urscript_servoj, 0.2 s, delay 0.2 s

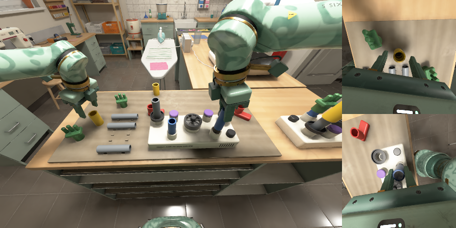R joints 130 35 -103 118 -110 121 -53, 399 -175 181, 0 -26 -97, -100 0 0, 27. L joints 121 50 -113 102 -127 110 -91, 513 324 106, 7 26 -96, 96 -27 0, 59. Torso joints 294. Base. Camera 164 -2 430, 69 -2 -72, -3 -100 0
servoj([2.2610, 0.6143, -1.8028, 2.0568, -1.9269, 2.1103, -0.9274]) # right
rq_move(192) # right
servoj([2.1032, 0.8774, -1.9652, 1.7854, -2.2088, 1.9150, -1.5951]) # left
rq_move(118) # left
set_torso([0.294])
set_base([0.000, 0.000, 0.0000])

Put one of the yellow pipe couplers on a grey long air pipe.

servoj([2.2195, 0.6170, -1.8146, 2.0715, -1.9463, 2.0800, -0.8976]) # right
rq_move(202) # right
servoj([2.0138, 0.8708, -1.9627, 1.7666, -2.2221, 1.8422, -1.5418]) # left
